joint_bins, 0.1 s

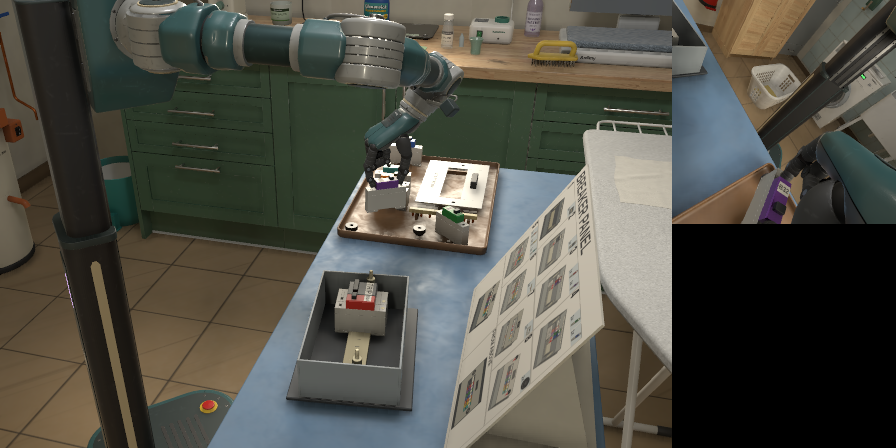R joints 91 48 -111 86 -60 94 46, 450 -231 122, 0 1 -100, -97 22 0, 25, tips 15 18 124, 15 73 125, 7 44 64, -10 41 57, -21 41 52. Torso joints 796. Base. Camera -200 -1265 695, 41 78 -48, 88 -47 -1

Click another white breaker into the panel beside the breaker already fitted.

133 132 128 134 123 138 118 28 128 128 128 128 128 128 128 128 128 128 128 128 128 128 128 128 128 128 128
